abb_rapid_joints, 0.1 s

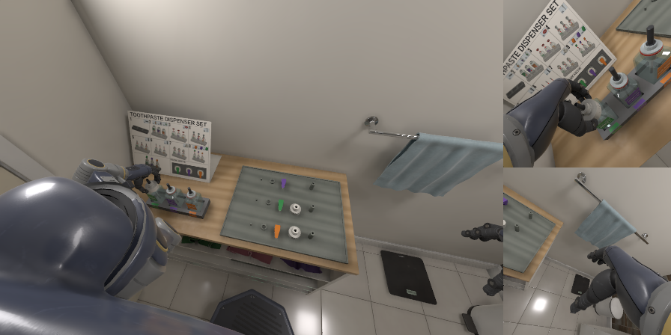R joints 50 34 -13 117 35 -115 -17, 411 -360 335, 0 0 -100, 100 9 0, 96, tips 15 -12 123, 21 106 124, 4 106 125, -13 107 122, -28 104 102. L joints 65 31 14 69 29 -90 -76, 313 604 124, 0 0 -100, -100 2 0, 40, tips 16 -19 124, 23 -74 125, 6 -75 125, -9 -41 58, -21 -40 52. Torso joints 714. Base. Head 26 50. Camera 101 34 771, 58 28 -77, 44 -90 0
T_ROB_R: MoveAbsJ [50.1,33.9,-13.3,116.9,34.9,-115.1,-17.1], vmax, fine, tool0;
T_ROB_R: g_MoveTo 96.0;
T_ROB_R: Set_thumb [15.0,-12.0,123.1];
T_ROB_R: Set_index [21.1,105.7,124.2];
T_ROB_R: Set_middle [4.0,106.2,125.3];
T_ROB_R: Set_ring [-12.5,106.7,121.6];
T_ROB_R: Set_little [-28.1,104.4,102.2];
T_ROB_L: MoveAbsJ [65.1,30.8,14.1,68.6,29.0,-90.4,-76.4], vmax, fine, tool0;
T_ROB_L: g_MoveTo 40.3;
T_ROB_L: Set_thumb [15.7,-19.1,124.1];
T_ROB_L: Set_index [23.5,-74.3,124.9];
T_ROB_L: Set_middle [6.0,-74.6,124.9];
T_ROB_L: Set_ring [-9.4,-40.7,57.6];
T_ROB_L: Set_little [-21.2,-40.3,51.8];
Set_torso [713.9];
Set_base [0.0,0.0,0.0];
Set_head [26.1,50.1];

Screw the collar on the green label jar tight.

T_ROB_R: MoveAbsJ [50.1,34.0,-13.4,116.8,34.9,-115.0,-17.1], vmax, fine, tool0;
T_ROB_R: Set_thumb [14.9,-11.9,123.1];
T_ROB_L: MoveAbsJ [69.2,41.5,8.6,51.7,31.1,-100.5,-98.8], vmax, fine, tool0;
T_ROB_L: g_MoveTo 25.3;
T_ROB_L: Set_thumb [15.9,-37.9,120.1];
T_ROB_L: Set_index [22.5,-65.7,123.3];
T_ROB_L: Set_middle [6.3,-66.9,122.7];
T_ROB_L: Set_ring [-10.4,-41.6,56.7];
T_ROB_L: Set_little [-20.9,-40.4,51.6];
Set_base [0.0,0.1,0.0];
